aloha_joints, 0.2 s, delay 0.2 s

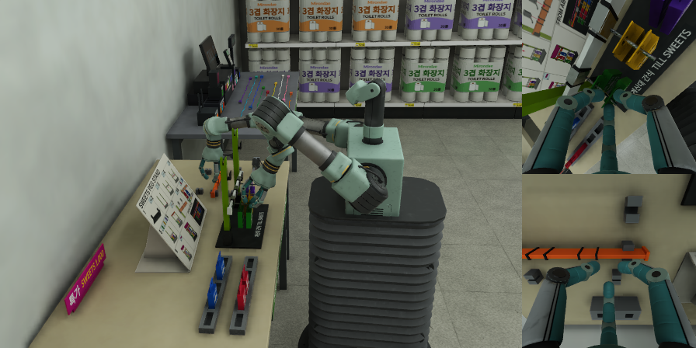R joints 94 29 -107 40 130 -91 -26, 682 -347 74, 11 0 -99, 45 89 5, 32, tips 0 -24 147, 20 12 147, -21 12 146. L joints 131 -1 -126 122 -115 65 -11, 447 -7 153, 48 5 -88, -35 -91 -24, 16, tips 0 16 147, 14 -8 146, -14 -8 147. Torso joints 262. Base. Camera 118 1583 1052, 16 -89 -44, -99 -16 -3
[2.292, -0.022, -2.194, 2.128, -2.003, 1.136, -0.198, 0.12, 0.000, 0.016, 0.147, 0.014, -0.008, 0.146, -0.014, -0.008, 0.147, 1.638, 0.498, -1.870, 0.698, 2.269, -1.595, -0.453, 0.22, 0.000, -0.024, 0.147, 0.020, 0.012, 0.147, -0.021, 0.012, 0.146, 0.262, 0.000, 0.000, 0.000]

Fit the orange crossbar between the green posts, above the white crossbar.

[2.291, -0.011, -2.201, 2.109, -1.994, 1.125, -0.234, 0.12, 0.000, 0.016, 0.147, 0.014, -0.008, 0.147, -0.014, -0.008, 0.147, 1.638, 0.498, -1.871, 0.698, 2.268, -1.595, -0.453, 0.23, 0.000, -0.024, 0.147, 0.021, 0.012, 0.147, -0.021, 0.012, 0.147, 0.262, 0.000, 0.000, 0.000]
